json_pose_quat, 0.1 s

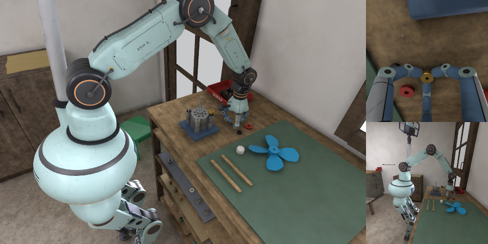R 530 -90 2, 0 0 -100, 60 80 0, 20, tips 0 -18 132, 16 9 132, -15 8 132. Base. Camera -101 -642 666, 42 65 -63, 85 -53 1
{"arm": {"position": [0.530, -0.090, 0.002], "rotation": [0.000, -0.315, -0.949, 0.002], "gripper": 0.020, "thumb": [0.000, -0.018, 0.132], "index": [0.016, 0.009, 0.132], "middle": [-0.015, 0.008, 0.132]}, "base": [0.000, 0.000, 0.000]}

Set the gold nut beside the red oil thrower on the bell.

{"arm": {"position": [0.530, -0.091, 0.013], "gripper": 0.004, "thumb": [0.000, -0.013, 0.129], "index": [0.008, 0.005, 0.126], "middle": [-0.008, 0.005, 0.127]}}
